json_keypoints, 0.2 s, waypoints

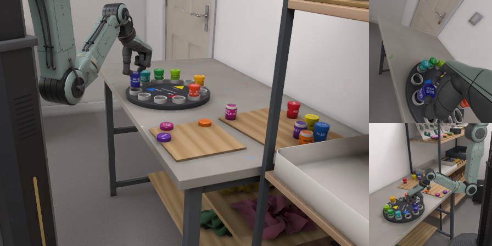R 518 83 897, 0 0 -100, 100 -2 0, 21, tips 22 28 130, 23 83 130, 8 54 76, -13 52 67. Base. Camera -564 -766 1273, 80 46 -39, 51 -86 3
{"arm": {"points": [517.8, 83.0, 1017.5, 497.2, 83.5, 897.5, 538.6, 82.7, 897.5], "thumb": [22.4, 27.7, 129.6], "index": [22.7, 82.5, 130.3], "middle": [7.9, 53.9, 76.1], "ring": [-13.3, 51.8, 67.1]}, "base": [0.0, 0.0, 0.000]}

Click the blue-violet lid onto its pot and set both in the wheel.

{"arm": {"points": [517.8, 82.3, 1013.0, 504.6, 82.7, 893.0, 531.1, 82.1, 893.0], "thumb": [24.2, 46.5, 122.1], "index": [25.7, 65.1, 122.9], "middle": [7.9, 53.4, 76.4], "ring": [-13.3, 51.0, 67.5]}, "base": [-0.1, 0.0, 0.000]}
